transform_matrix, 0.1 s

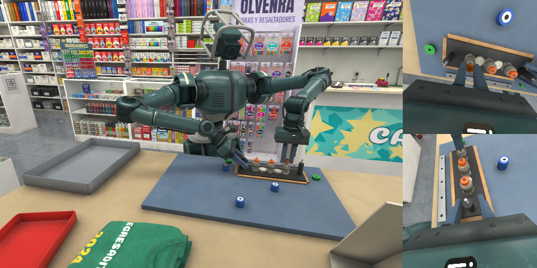R 407 -66 56, 40 65 -64, 85 -53 0, 37. L 489 68 90, 0 0 -100, -53 -85 0, 17. Base. Camera 1043 -482 454, -88 32 -35, 34 94 1
right matrix: 0.334 0.851 0.405 0.407 0.549 -0.525 0.651 -0.066 0.766 0.005 -0.642 0.056; gripper: 0.037
left matrix: 0.848 -0.529 -0.004 0.489 -0.529 -0.848 0.005 0.068 -0.006 -0.002 -1.000 0.090; gripper: 0.017
base: 0.000 0.000 0.000

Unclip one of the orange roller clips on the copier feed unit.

right matrix: 0.333 0.851 0.406 0.407 0.550 -0.525 0.649 -0.066 0.766 0.007 -0.643 0.056; gripper: 0.046
left matrix: 0.848 -0.529 -0.003 0.489 -0.529 -0.848 0.004 0.068 -0.005 -0.002 -1.000 0.090; gripper: 0.000
